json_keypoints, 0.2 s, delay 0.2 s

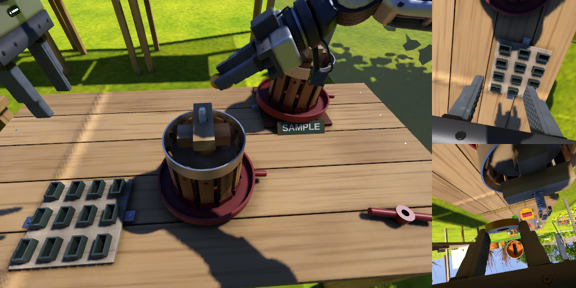R 448 -39 270, 10 81 -58, -99 12 1, 38. L 380 219 287, 0 0 -100, -100 0 0, 53. Base. Head -3 49. Camera 118 -5 465, 65 -4 -76, -6 -100 0
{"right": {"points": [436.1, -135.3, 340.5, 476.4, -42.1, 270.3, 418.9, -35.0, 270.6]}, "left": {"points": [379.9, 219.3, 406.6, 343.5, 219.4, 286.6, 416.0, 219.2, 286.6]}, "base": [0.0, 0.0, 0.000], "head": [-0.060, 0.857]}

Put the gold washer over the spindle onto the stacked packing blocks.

{"right": {"points": [392.8, -99.5, 341.0, 416.5, -2.3, 270.5, 368.4, -2.3, 270.9]}, "left": {"points": [379.6, 220.0, 406.3, 343.3, 219.9, 286.3, 415.8, 219.8, 286.3]}, "base": [-0.2, 0.0, 0.000], "head": [-0.062, 0.856]}
